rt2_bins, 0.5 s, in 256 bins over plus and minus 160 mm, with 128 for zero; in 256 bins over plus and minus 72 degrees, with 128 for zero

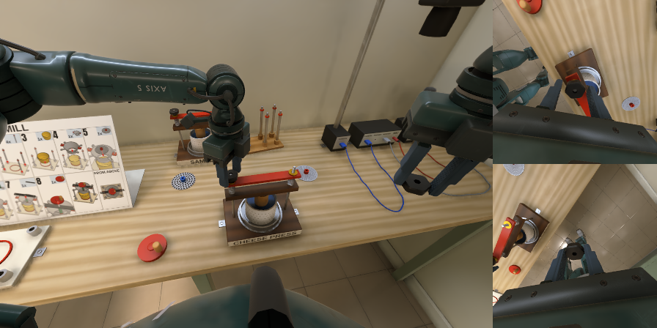R 333 -235 332, 0 0 -100, -42 -91 0, 34. L 438 73 215, -1 0 -100, 92 -40 -1, 47. Base. Head 5 42. Camera 112 7 546, 74 6 -67, 9 -100 0

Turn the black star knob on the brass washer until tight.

0 128 128 128 128 128 128 186 128 128 128 128 127 228 145 128 128 128 128 128
